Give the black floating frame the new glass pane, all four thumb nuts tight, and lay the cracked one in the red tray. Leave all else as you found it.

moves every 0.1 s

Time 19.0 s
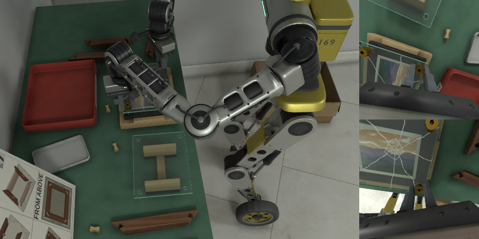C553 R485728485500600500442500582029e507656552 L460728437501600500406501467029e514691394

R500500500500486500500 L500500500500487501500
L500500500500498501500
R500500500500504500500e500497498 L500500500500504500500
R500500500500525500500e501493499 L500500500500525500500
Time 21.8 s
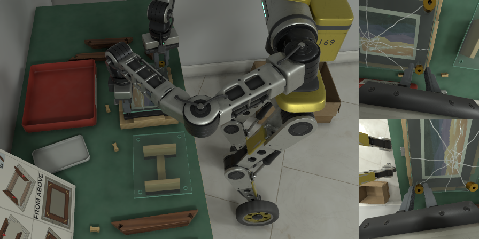C553 R485728485500600500402500478019e512633539 L460728437500600500494500400020e513678389

hold
L500500500500502500500
R500499500500496500500 L500500500500496500500
R500499500500475500500 L500500500500475500500
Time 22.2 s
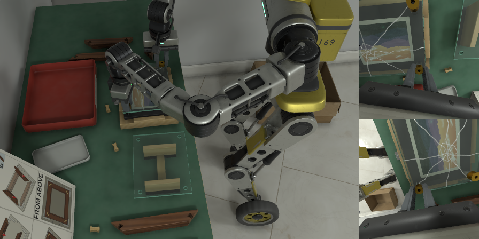C553 R485728485500600500401500490019e513632538 L460728437500600500482500402019e513678389

R500499500500453500500 L500500500500453500500e499499501
R500499500500441500500 L500500500500442500500
R500499500500439500500 L500500500500440500500
R500499500500440500500 L500500500500439500500
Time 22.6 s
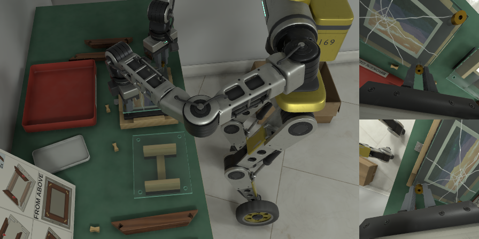C553 R485728485500600500437500422019e510637542 L460728437500600500557500418019e513679389

R500499500500440500500 L500500500500439500500
R500499500500439500500 L500500500500439500500
R500499500500439500500 L500500500500439500500e500502501
R500499499500440500500 L500500500500439500500
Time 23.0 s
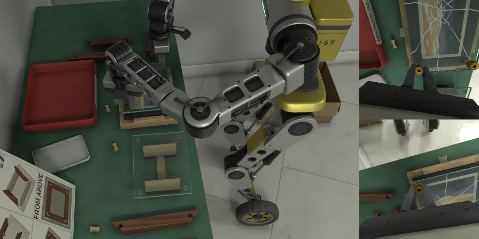C553 R485728485500600500510500401019e509643546 L460728437500600500598500482019e513681390

R500499499500440500500e498507503 L500500500500439500500
R500499499500439500500 L500500500501440500500
R500499499500439500500 L500500500500440500500
R500499500500439500500 L500500500500439500500
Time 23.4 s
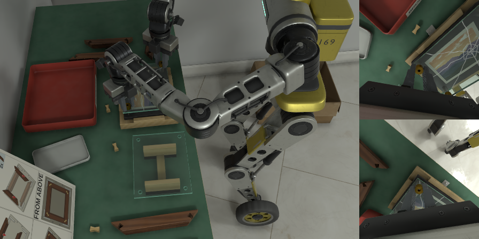C553 R485728485500600500584500445019e508647548 L459728437500600500576500565019e513683391

R500499500500439501500 L501500501500439501500e501504500
R500499500500439501500 L501500501500439501500
R500499499500439500500e499505501 L501500501500439500500
R500499499500439500500 L500500501501440500500
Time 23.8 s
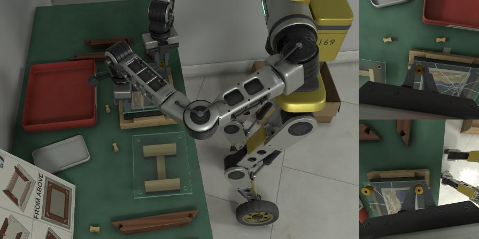C553 R485728485500600500595500531019e507650550 L459728437500600500497500600019e514685391

R500499499500440500500 L500500501501440500500
R500499500500440500500 L500500501500439500500
R500499500500439500500 L500500501500439500500e501504501
R500499500500439500500 L500500501501439501500
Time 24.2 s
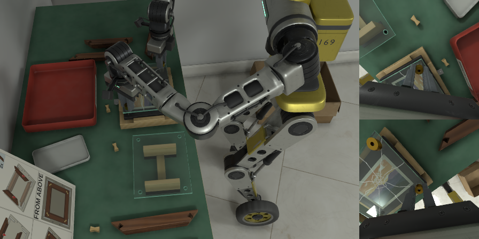C553 R485728485500600500525500597019e507653551 L459728437500600500414501551019e514687393

R500499499500439500500e500503502 L500500501501439501500
R500499500500439500500 L500500501500440500500
R500499500500443500510 L500500501500444500510
R500499500500464500509 L500500501500464501509
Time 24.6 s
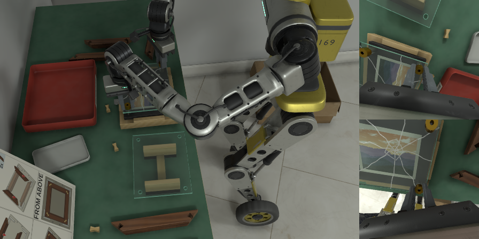C553 R485728485500600500442500582021e507655552 L459728437500600500405500467024e514691394

L500500500500486501500
R501501500500498500500
hold
hold
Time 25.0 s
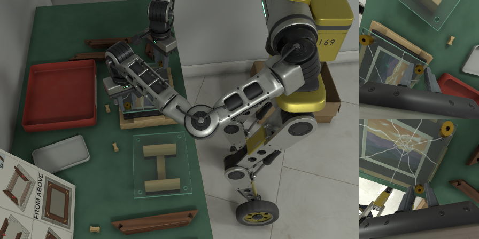C553 R485728485500600499433500574028e507656552 L459728437500600500410500456028e514691394

hold
hold
hold
L500499500
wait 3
R500500500500525500500 L500500499500525500500
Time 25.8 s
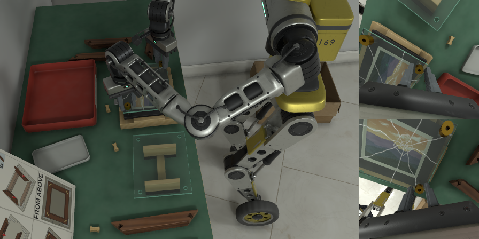C553 R485728485500600500433500574028e507656552 L459728437500600500410500456028e514691394

R500500500500549500500e501492499 L500500499500549499500
R500500500500560500500 L500500500500560500500
R500499500500561500500 L500500500500561500500
R500500500500561500500 L500500500500561500500e498490496
